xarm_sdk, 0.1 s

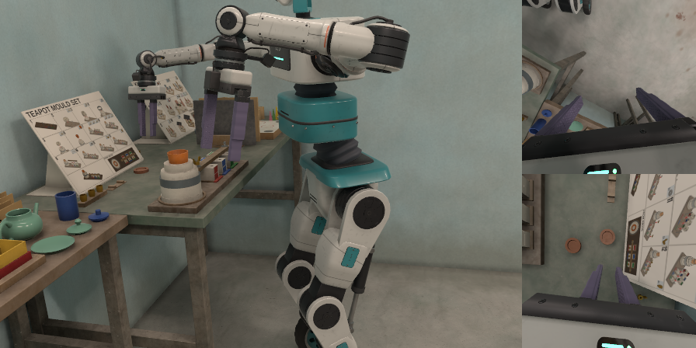R 531 -417 117, 10 16 -98, 83 -56 -1, 31. L 406 421 233, 20 6 -98, -26 97 0, 128. Base. Camera 571 1492 496, -22 -93 -29, -97 24 -6
right.set_servo_cartesian([530.9, -416.6, 116.5, -179.6, -10.7, 55.7])
right.set_gripper_position(205)
left.set_servo_cartesian([405.6, 421.3, 232.8, 179.9, 12.2, -165.1])
left.set_gripper_position(850)
base.move(0.0, 0.0, 0.0)

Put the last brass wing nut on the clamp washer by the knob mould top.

right.set_servo_cartesian([547.3, -466.2, 115.1, -180.2, -12.1, 33.8])
base.move(0.0, 0.1, 0.0)
